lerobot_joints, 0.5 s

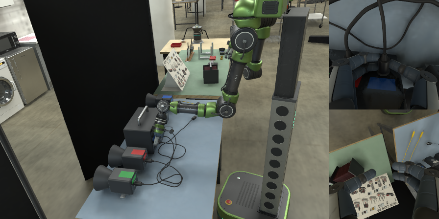R joints 47 6 134 -6 -111 -139, 363 -469 289, 24 26 -93, -9 96 25, 32, tips 0 -25 129, 12 24 130, -12 24 130. L joints 19 5 91 -36 -82 -91, 506 423 54, 20 0 -98, -22 97 -5, 15, tips 0 16 127, 12 -16 130, -12 -16 130. Torso joints 757. Base. Camera -216 1438 983, 47 -73 -49, -87 -49 -10
{"right_j1.pos": 47.3, "right_j2.pos": 5.5, "right_j3.pos": 134.1, "right_j4.pos": -6.4, "right_j5.pos": -111.1, "right_j6.pos": -139.2, "right_grip.pos": 25, "right_thumb_x.pos": 0.0, "right_thumb_y.pos": -24.9, "right_thumb_z.pos": 129.2, "right_index_x.pos": 11.5, "right_index_y.pos": 24.0, "right_index_z.pos": 130.4, "right_middle_x.pos": -11.5, "right_middle_y.pos": 23.8, "right_middle_z.pos": 130.3, "left_j1.pos": 18.8, "left_j2.pos": 5.3, "left_j3.pos": 90.6, "left_j4.pos": -36.2, "left_j5.pos": -82.5, "left_j6.pos": -90.9, "left_grip.pos": 12, "left_thumb_x.pos": 0.0, "left_thumb_y.pos": 15.9, "left_thumb_z.pos": 127.1, "left_index_x.pos": 11.5, "left_index_y.pos": -16.3, "left_index_z.pos": 129.7, "left_middle_x.pos": -11.5, "left_middle_y.pos": -15.9, "left_middle_z.pos": 129.8, "t1.pos": 757.3, "forward.pos": 0.0, "left.pos": 0.0, "turn_left.pos": 0.0}

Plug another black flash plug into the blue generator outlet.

{"right_j1.pos": 47.3, "right_j2.pos": 5.5, "right_j3.pos": 134.1, "right_j4.pos": -6.4, "right_j5.pos": -111.1, "right_j6.pos": -139.2, "right_grip.pos": 25, "right_thumb_x.pos": 0.0, "right_thumb_y.pos": -24.8, "right_thumb_z.pos": 129.1, "right_index_x.pos": 11.5, "right_index_y.pos": 23.9, "right_index_z.pos": 130.1, "right_middle_x.pos": -11.5, "right_middle_y.pos": 23.8, "right_middle_z.pos": 129.6, "left_j1.pos": 18.6, "left_j2.pos": 3.2, "left_j3.pos": 97.4, "left_j4.pos": -35.4, "left_j5.pos": -84.9, "left_j6.pos": -95.9, "left_grip.pos": 24, "left_thumb_x.pos": 0.0, "left_thumb_y.pos": 24.4, "left_thumb_z.pos": 128.2, "left_index_x.pos": 11.5, "left_index_y.pos": -24.1, "left_index_z.pos": 130.4, "left_middle_x.pos": -11.5, "left_middle_y.pos": -24.1, "left_middle_z.pos": 130.2, "t1.pos": 757.3, "forward.pos": -0.3, "left.pos": -0.1, "turn_left.pos": 0.0}
